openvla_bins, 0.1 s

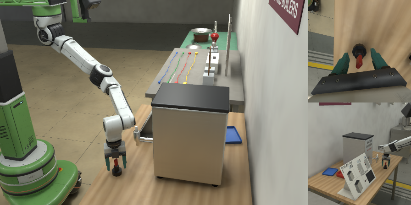R -176 297 1308, 3 89 45, 98 -10 15, 65. Base. Camera 888, -3 -90 -44

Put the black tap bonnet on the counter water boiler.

128 134 131 128 128 128 175 128 128 128
